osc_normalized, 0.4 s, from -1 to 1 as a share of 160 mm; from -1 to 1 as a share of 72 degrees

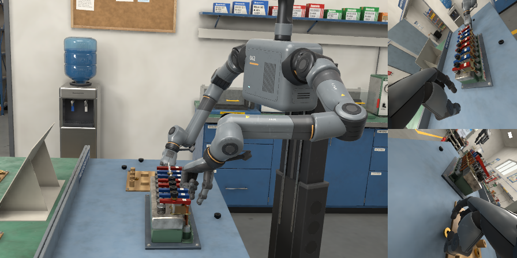R 342 -373 16, 25 -11 -96, 52 86 4, 16, tips 17 23 108, 26 68 109, 6 44 75, -13 40 66. L 539 299 217, 17 4 -98, -25 97 0, 13, tips 16 -26 123, 25 -67 125, 6 -43 74, -13 -40 67. Base. Camera 1129 1417 719, -44 -87 -23, -89 45 5

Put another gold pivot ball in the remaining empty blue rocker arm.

[-0.022, -0.089, 0.009, 0.000, 0.000, 0.000, 0.65, 0.000, 0.000, 0.000, 0.000, 0.000, 0.000, 0.000, 0.000, 0.000, 0.000, 0.000, 0.000, 0.000, 0.000, 0.000, 0.000, 0.000, 0.000, 0.73, 0.000, 0.000, 0.000, 0.000, 0.000, 0.000, 0.000, 0.000, 0.000, 0.000, 0.000, 0.000, 0.000, 0.000, 0.000]
